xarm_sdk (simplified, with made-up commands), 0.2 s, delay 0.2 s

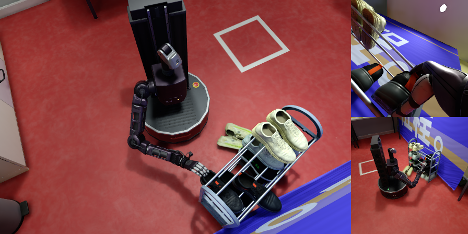R 581 73 428, 80 57 -16, 3 22 97, 75, tips 14 -15 102, 18 76 106, 3 70 106, -10 72 103, -23 71 92. Base. Camera 842 -49 1743, -43 3 -90, 20 98 -7
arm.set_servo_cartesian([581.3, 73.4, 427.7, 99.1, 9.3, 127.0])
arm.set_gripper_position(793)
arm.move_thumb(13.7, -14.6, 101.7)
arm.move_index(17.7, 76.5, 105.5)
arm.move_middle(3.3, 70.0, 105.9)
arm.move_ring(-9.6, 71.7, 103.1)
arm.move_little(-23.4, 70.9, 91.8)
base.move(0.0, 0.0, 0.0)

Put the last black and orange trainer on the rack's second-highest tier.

arm.set_servo_cartesian([597.6, 81.5, 427.8, 98.5, 9.3, 126.7])
arm.set_gripper_position(637)
arm.move_thumb(9.7, 16.4, 104.7)
arm.move_index(17.1, 57.6, 105.4)
arm.move_middle(4.8, 61.0, 104.5)
arm.move_ring(-9.6, 67.4, 102.8)
